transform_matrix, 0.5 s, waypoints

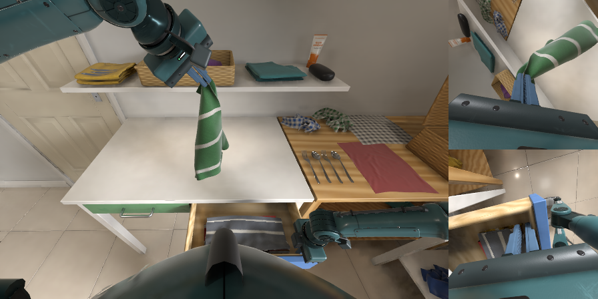R 280 -257 774, 1 -1 -100, -100 0 -1, 10. L 494 47 1271, 62 -35 -70, -29 74 -61, 3. Base. Head 0 43. Camera 112 0 1403, 73 0 -68, 0 -100 0
right matrix: 0.002 -1.000 0.006 0.280 -1.000 -0.002 -0.006 -0.257 0.006 -0.006 -1.000 0.774; gripper: 0.010
left matrix: -0.732 -0.286 0.619 0.494 -0.582 0.736 -0.348 0.047 -0.356 -0.614 -0.705 1.271; gripper: 0.003
base: 0.000 0.000 0.000
head: 0.000 0.750

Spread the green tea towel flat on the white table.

right matrix: 0.001 -1.000 0.001 0.267 -1.000 -0.001 -0.006 -0.258 0.006 -0.001 -1.000 0.774
left matrix: -0.731 -0.286 0.619 0.493 -0.582 0.735 -0.348 0.047 -0.355 -0.615 -0.704 1.271; gripper: 0.000
head: 0.002 0.748
